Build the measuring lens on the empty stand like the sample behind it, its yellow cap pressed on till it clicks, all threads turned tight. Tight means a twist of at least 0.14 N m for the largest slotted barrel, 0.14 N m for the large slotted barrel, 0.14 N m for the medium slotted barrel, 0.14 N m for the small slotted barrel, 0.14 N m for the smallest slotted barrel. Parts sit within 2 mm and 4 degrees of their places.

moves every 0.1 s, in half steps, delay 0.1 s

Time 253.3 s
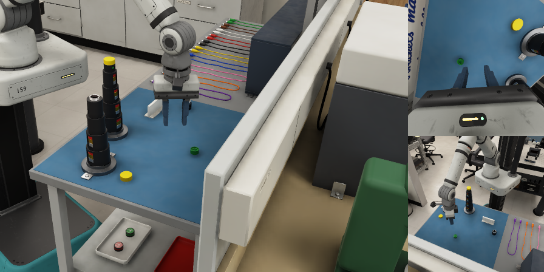C532 R493663520500600500402500480037e428547556

R532536510500458500500
R532538510500458500500
R534542512500460500500
R536546512500460500500
R532546508500464500500
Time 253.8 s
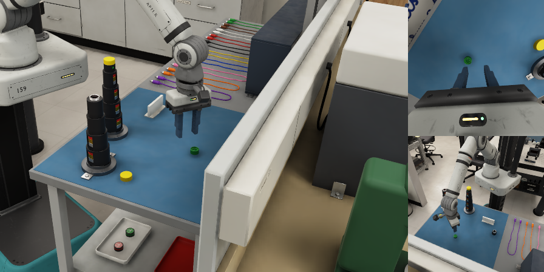C532 R501673523500600500415500447037e436555555

R526542508500472500500
R518534506500482500500
R510522504
R502512500
R498504500500500498500
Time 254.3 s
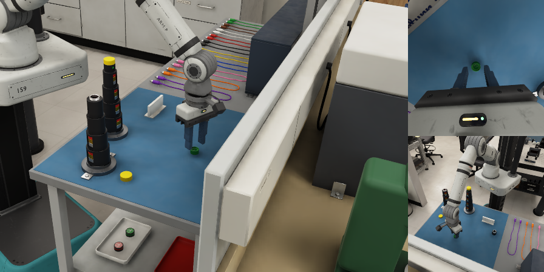C532 R506681525499600500426500432037e442563555

hold
hold
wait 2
R500512500
R502524500
R502528500
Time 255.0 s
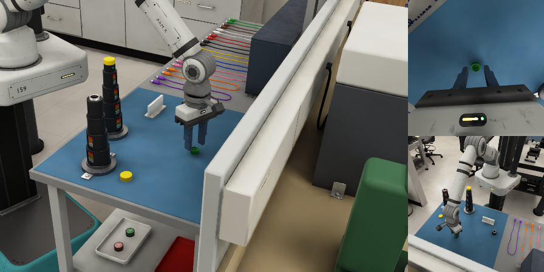C532 R506682525500600500426500432037e442564555

R502520500
R498510500
hold
hold
R500498500500500500475
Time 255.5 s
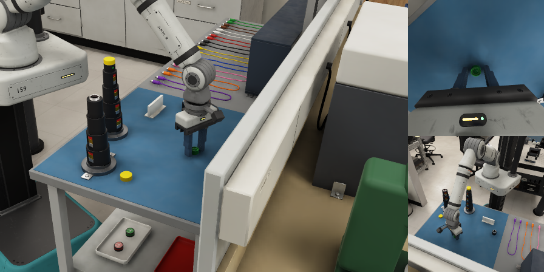C532 R506687525500600500426500432037e443566554

hold
hold
R500500500
hold
hold
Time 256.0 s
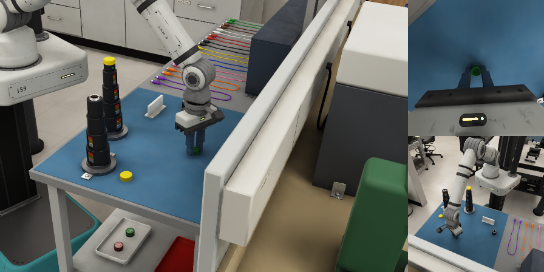C532 R506687525500600500426500432023e443566554

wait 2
R496484498
R488466496
R470440492
R452426488
R436414482
R426412479
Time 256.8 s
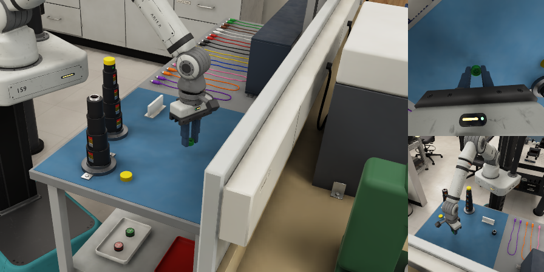C532 R501677523501600500426500432023e437558554

R422412477
R420414477
R418418477
R414420475500500502500
R412424475
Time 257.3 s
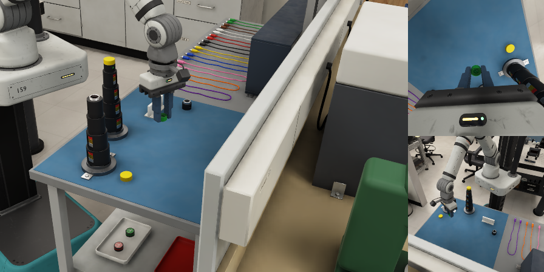C532 R482655517501600500426501432023e420540556

R410426475
R406430473
R404434473
R408446473
R416456477
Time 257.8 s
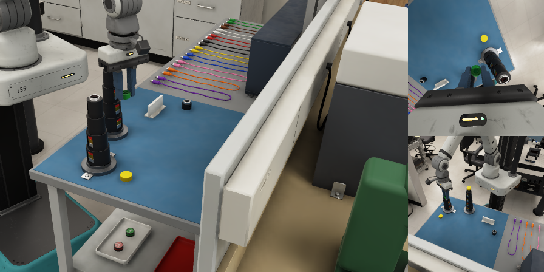C532 R459637509501600500426500432023e400527560

R434474481
R452490486
R474506492
R490510496
hold
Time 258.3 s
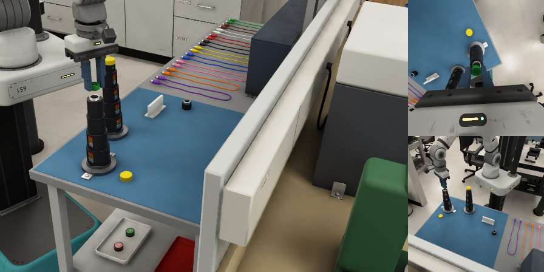C532 R444632504500600500426500432023e391523562

hold
hold
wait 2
R500510500
R500518500
R500522500
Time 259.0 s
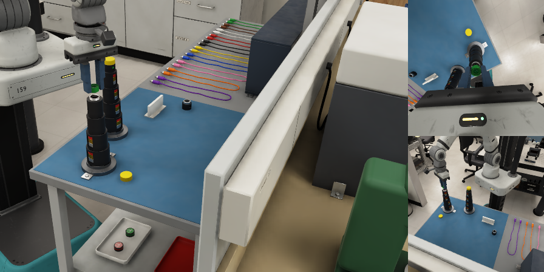C532 R444633504500600500426500432023e391524561

R500516500
R500510500
R500506500
hold
hold
R500500500
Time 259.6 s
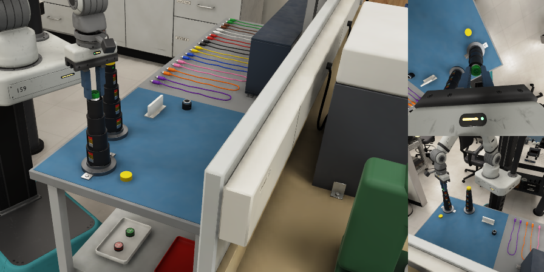C532 R444637504500600500426500432023e393525560

hold
hold
hold
R500500500500500500510
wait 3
R500494500500500500511
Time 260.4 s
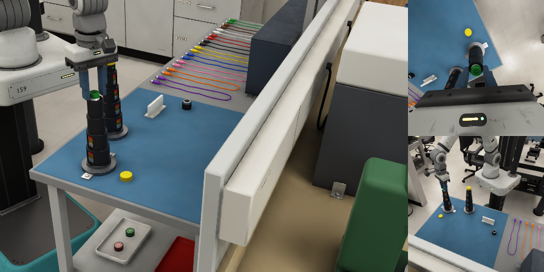C532 R444637504500600500426500432033e393525560

R500480500
R506470508
R516468524
R532478548
R549494570
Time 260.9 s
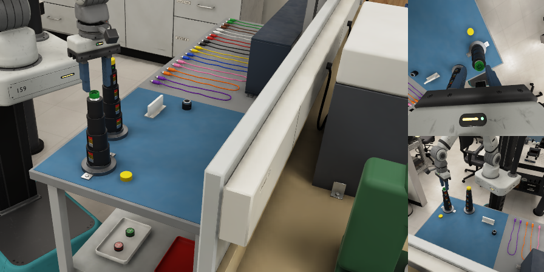C532 R446631507500600500426500432044e391523562

R561510588
R565522596
R565530598
R565538596
R565542594
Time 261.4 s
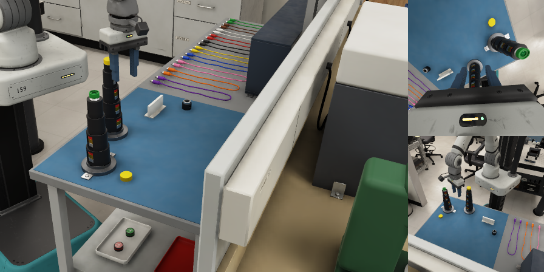C532 R460635530500600500426499432044e396523570

R565546592
R563548592
R561550592
R561552590
R561556590
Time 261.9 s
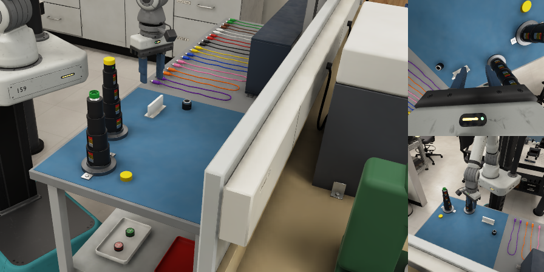C532 R475647553499600499426499433044e408527575

R561558588
R559560586
R559562584
R557566584
R555568582
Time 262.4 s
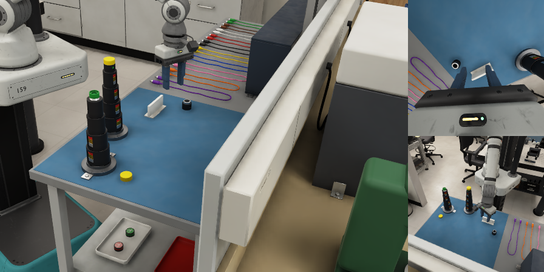C532 R489663575499600499426499433044e424536583

R551566574
R542560562502500498500
R530548544
R516534526
R506522512
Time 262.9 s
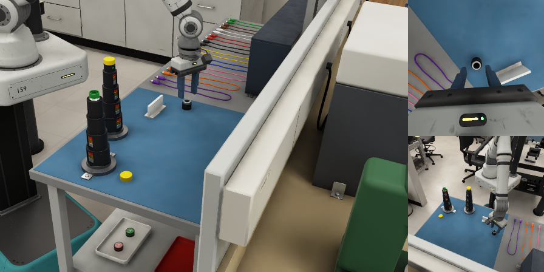C532 R499677591500600500426500433044e438548591

R502512504
hold
R500500498
hold
hold
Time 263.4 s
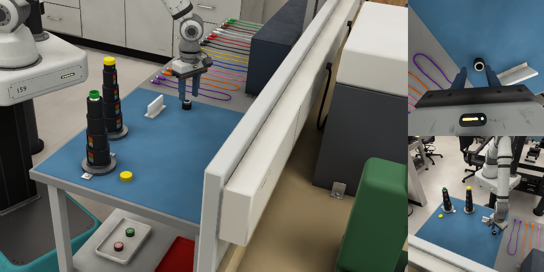C532 R499680592500600500426500433044e440550592

R500500500
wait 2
R496508494
R494518488
R494526488
R496528494
R498522498
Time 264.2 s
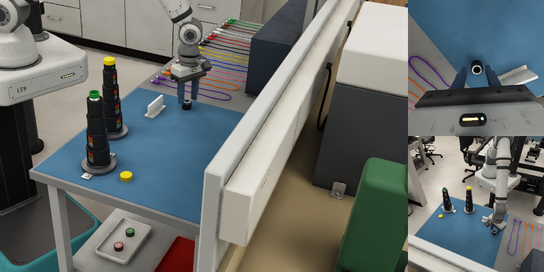C532 R499683590500600500426500433044e441551590

R498516500
R500508500
hold
R500500500
R500500500500500500475
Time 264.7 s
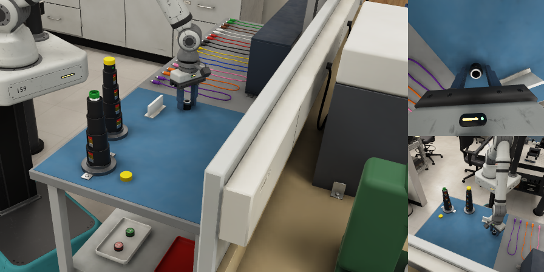C532 R498686590500600500426500433044e443553590

hold
hold
hold
hold
hold
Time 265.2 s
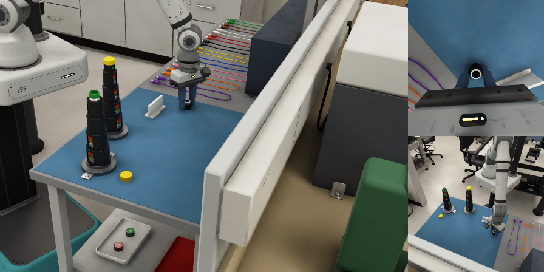C532 R498687590500600500426500433030e443554590

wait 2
R498486496
R492470490
R480452472
R468440454
R460432436
R451428428
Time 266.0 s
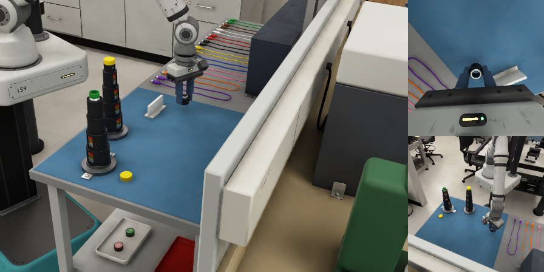C532 R495678585500600500426500433030e437547587

R447430424
R445430422
R445434420
R445436420
R443438418
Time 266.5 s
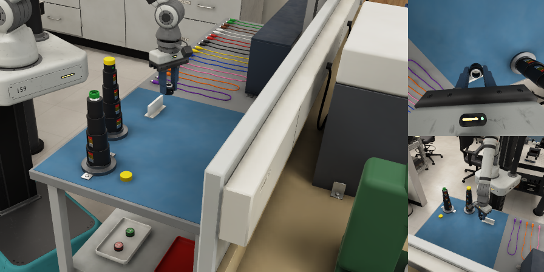C532 R484662568500600501426501433030e421534579

R441440418
R441442416
R443442416
R443444414
R441448414
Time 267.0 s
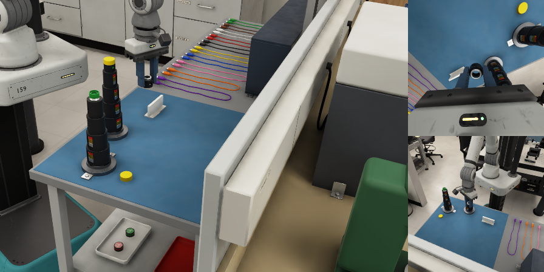C532 R470646545500600501426501433030e406526573

R439450414
R439452412498500502500
R439454410
R439458410
R443466416
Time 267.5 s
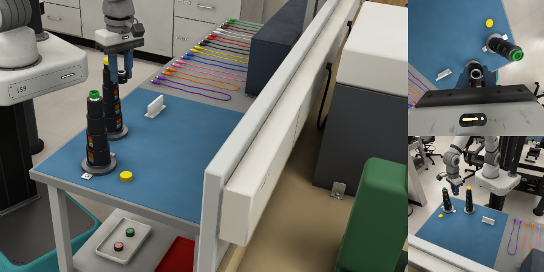C532 R455633522500600500426500432030e394522568

R447474424
R460488442
R474498460
R488506480
R494508492
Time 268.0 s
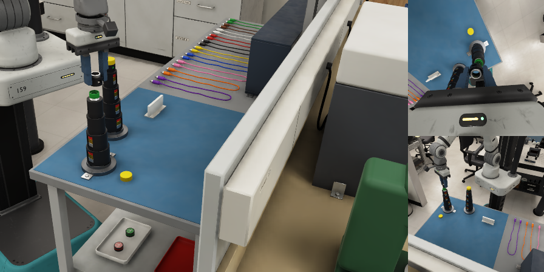C532 R445628505500600500426500432030e390523563

R498508500
hold
hold
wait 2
R500502500
R500506500
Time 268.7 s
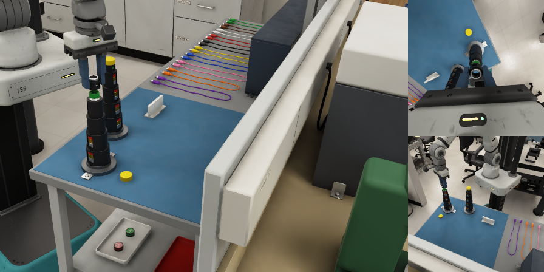C532 R444629504500600500426500432030e390523562

R500510500
R500512500
R500510500
R500510500
R500510500
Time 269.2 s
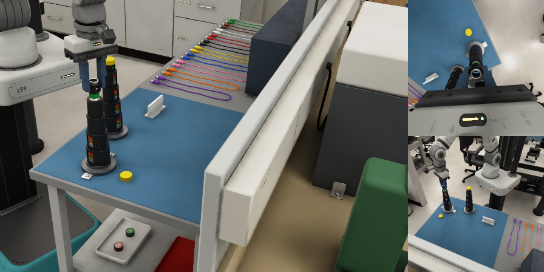C532 R444632504500600500426500432030e391523562

R500510500
R500510500
R500510500
R500510500
R500510500
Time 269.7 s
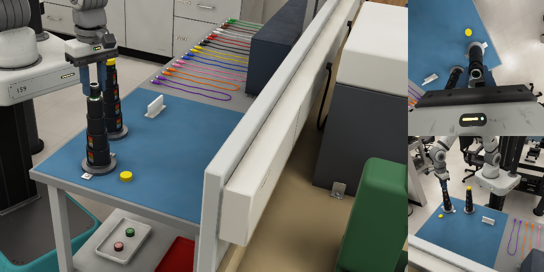C532 R444634504500600500426500433030e392524560

R500508502
R500506502
R500502500
hold
hold
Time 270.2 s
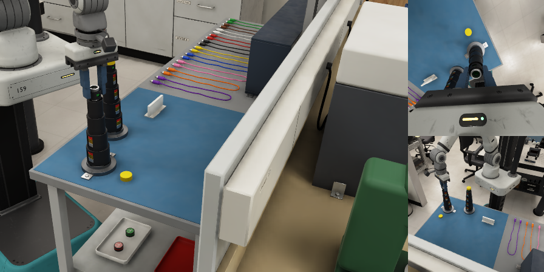C532 R444636504500600500426500433030e393524560

R500502500500546500500
R500502500500592498500
R500502500500616498500
R500502500500618500500
R502502500500620500500
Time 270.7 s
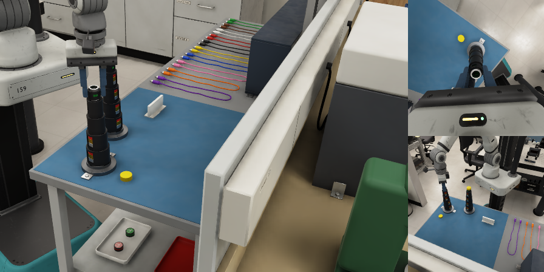C532 R444636504500600500401500485030e393524560

R502502500498616500500
R502502500498590498500
R502502500500560498500
R502502500500544498500
R502502500500540498500
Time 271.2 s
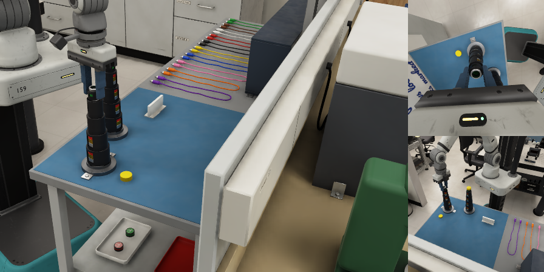C532 R444636504500600500416500555030e393525560

R502502500498540498500
R502502500500546498500
R502502500500570498500
R502502500500598498500
R502502500498616498500
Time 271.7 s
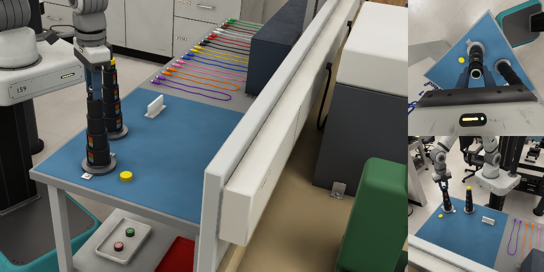C532 R444636504500600500453499588030e393525560

R502502498498620498500
R502502498498620498500
R502502498498612498500
R502502498498580498500
R502502498498542500510
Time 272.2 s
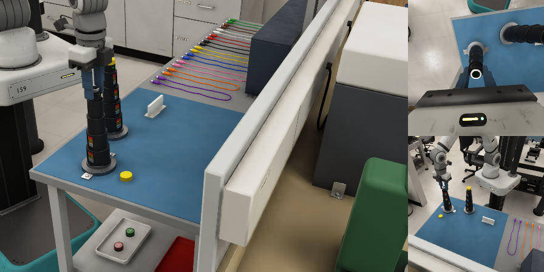C532 R444636504500600500548500588030e393525560

R502502498500516500509
hold
hold
R500498500498500500500
hold
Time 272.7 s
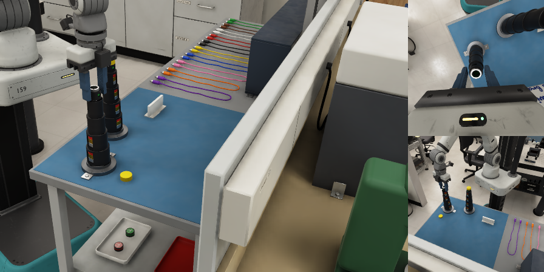C532 R444636504500600500557500582039e393525559

hold
hold
R498500500500454500500
R498500500500408500500
R498500500500382500500
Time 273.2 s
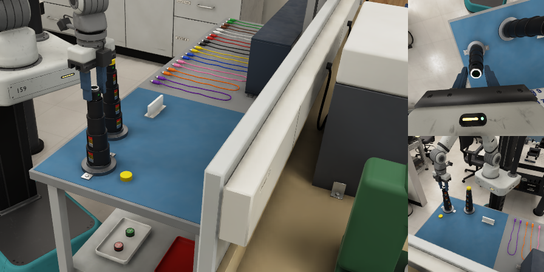C532 R444636504500600500541500591039e393525560

R500500502500380502500
R500500502500378502500
R500498500500378502500
R498498500500380500500
R498500500500380500500
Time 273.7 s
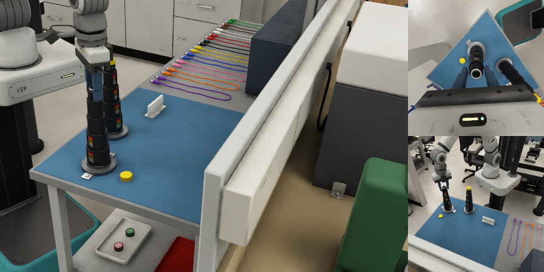C532 R444636504500600500441500581039e393524560

R500500500500380500500
R500500500500378502500
R500500500500378502500
R500500502500380502500
R500500500500380502500
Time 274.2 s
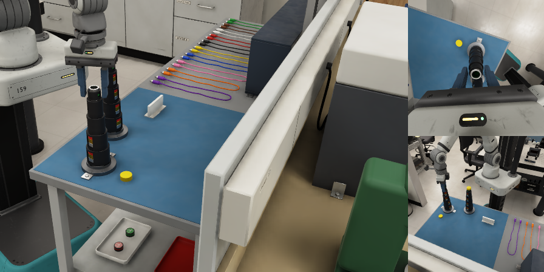C532 R444636504500600500401500490039e393524560

R500500500500380502500
R500500500500378502500
R500498500500380502500
R500498500500380500500
R500500500502380500500
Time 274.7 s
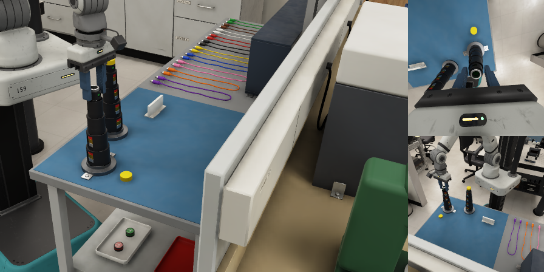C532 R444636504500600500458499409039e393524560

R498500500500378502500
R500500500500378502500
R500500500500380500500
R500500500500380500500
R500500500500380500500
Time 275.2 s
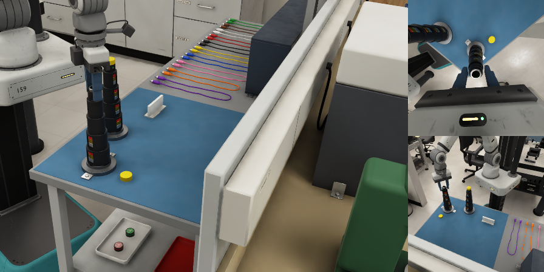C532 R444636504500600500558500418039e393525560

R500498502500378502500
R500498500500380502500
R500500500500380500500
R500500500500380500500
R500500500500386500500
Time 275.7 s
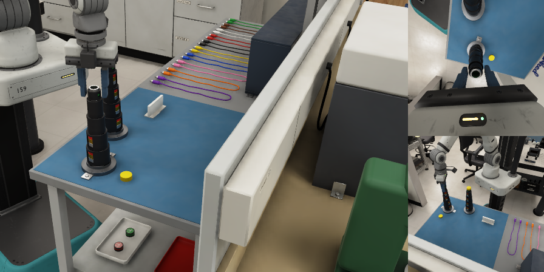C532 R444636504500600500600500509039e393525560

R500500500500426500500
R500500500500468500500
hold
R500498500500500500480
hold
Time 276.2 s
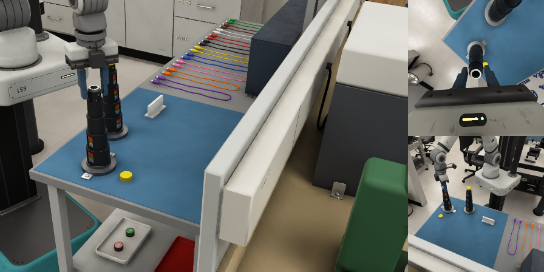C532 R444636504500600500586500551039e393524560

hold
hold
hold
hold
R500500500500546500500
R500500500500592500500
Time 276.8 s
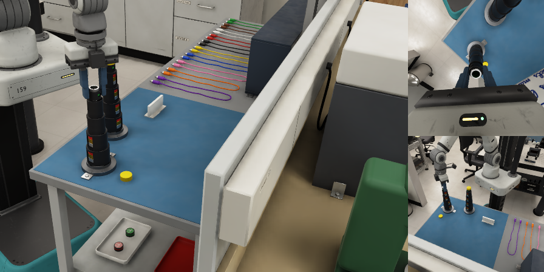C532 R444636504500600500586500550030e393524560

R498500500500618500500
R500500500500618498500
R500500500500620498500
R500500500500620500500
R500500500500620500500
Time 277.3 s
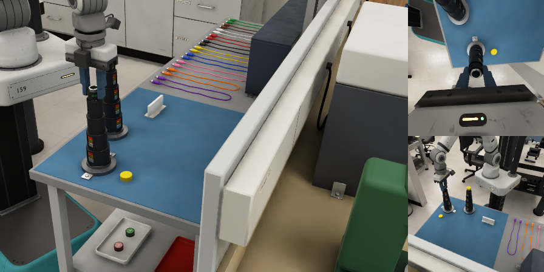C532 R444636504500600500593500462030e393524560

R500500500498620498500
R500500500498620498500
R500500500500620498500
R500500500500620500500
R500500500498620500500
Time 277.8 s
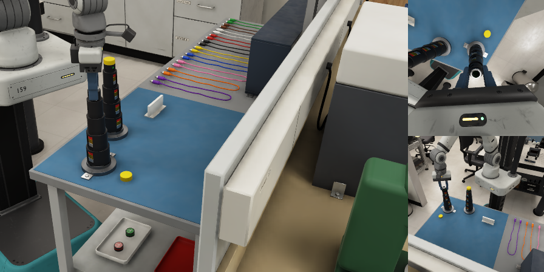C532 R444636504500600501504501400030e393524560

R500500500498620500500
R500500500498620498500
R500500498498620498500
R500500500498620500500
R500500500500620500500
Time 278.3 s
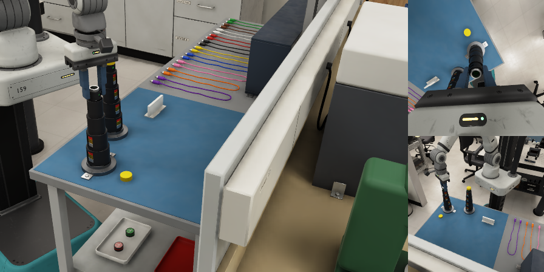C532 R444636504500600500422500437030e393524560

R500500500500614500500
R500500500500588500500
R500500500500560500500
R500500500500544500500
R500500500500540500500
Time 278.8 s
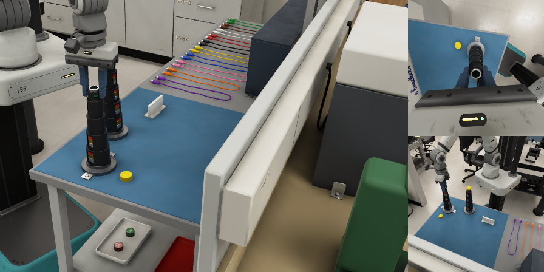C532 R444636504500600500402500519030e393524560

R500500500498540500500
R500500500498544500500
R500500500500570500500
R500500498500598498500
R500500498500616498500
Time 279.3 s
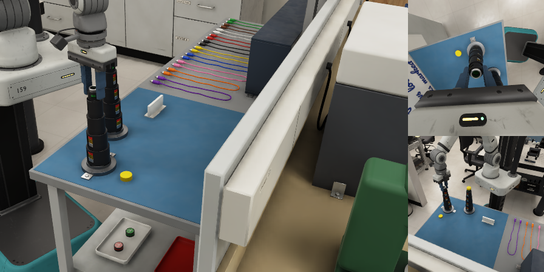C532 R444636504500600500422500562030e393525560

R500500500498620498500
R500500500498620500500
R500500500498620500500
R500500498500620498500
R500500498498612498500
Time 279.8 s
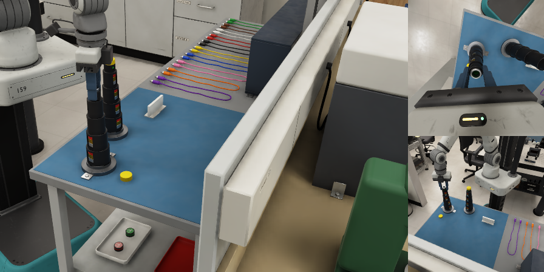C532 R444636504500600500513500599030e393525560

R500500500498580500500
R500500500498542500510
R500500500500514500509
hold
hold
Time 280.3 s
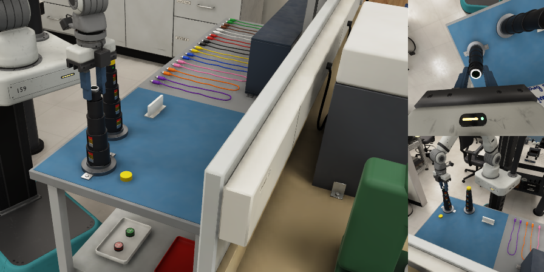C532 R444637504500600501558500582038e393525560

R500500500498500500500
hold
hold
R498500500500456500500
R498500500500414500500
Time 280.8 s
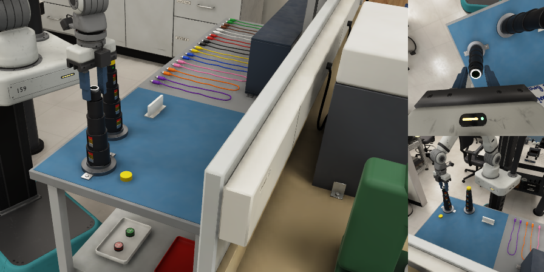C532 R444637504500600500557500582039e393525560

R498500500500390502500
R500498500500388502500
R500500500500386502500
R500500500500386500500
R500500500502388500500
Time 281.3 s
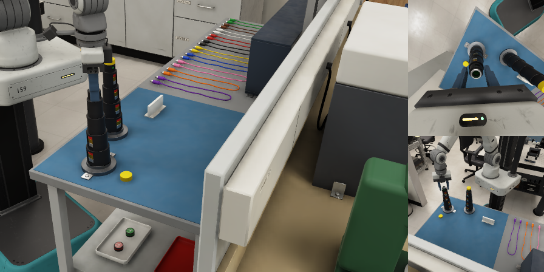C532 R444637504500600499466500594039e393524560

R500498500502388500500
R500500500500388502500
R500500500500388500500
R500500500500388500500
R500500500500388500500
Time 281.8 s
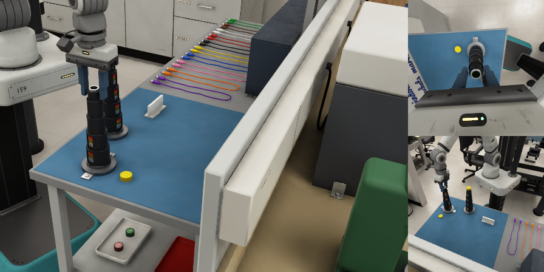C532 R444637504500600500403500525039e393525560

R500500500500386502500
R500498500500386502500
R500498500500388500500
R500500500500388500500
R498500500500388500500
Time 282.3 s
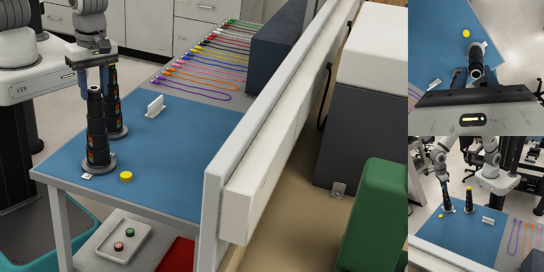C532 R444637504500600500425500434039e393525560

R500500500500388502500
R500500500500388502500
R500500500500386500500
R500500500500386500500
R500498500500388500500
